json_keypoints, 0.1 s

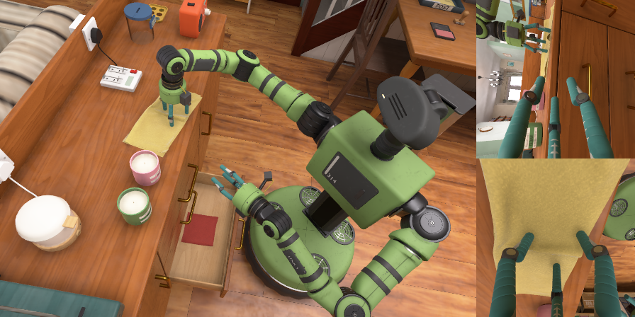R 404 -534 598, 0 0 -100, -98 21 0, 74. L 406 -247 602, 10 -98 -18, -66 7 -75, 41. Camera 713 75 1383, -41 -37 -83, -79 59 13
{"right": {"points": [403.9, -533.5, 717.6, 450.0, -543.6, 597.8, 358.4, -523.9, 597.5]}, "left": {"points": [393.2, -129.7, 623.1, 385.8, -245.0, 578.9, 425.7, -249.1, 624.3]}}

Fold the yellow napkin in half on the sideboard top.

{"right": {"points": [403.7, -533.5, 718.4, 450.0, -543.7, 598.6, 358.4, -524.0, 598.1]}, "left": {"points": [393.4, -129.7, 623.2, 386.0, -245.0, 578.8, 425.8, -249.1, 624.2]}}
